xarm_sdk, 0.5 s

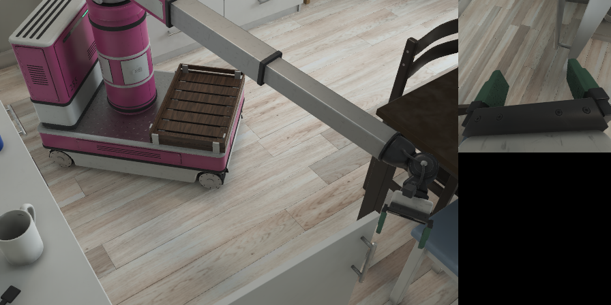R 1005 -886 709, -22 -83 -50, -97 26 -1, 94. Camera 720 -1660 1733, -13 68 -72, 98 19 0
arm.set_servo_cartesian([1005.0, -885.5, 709.4, -179.3, -59.7, -105.7])
arm.set_gripper_position(850)

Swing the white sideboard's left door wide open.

arm.set_servo_cartesian([981.0, -801.6, 735.8, -179.4, -59.7, -100.7])
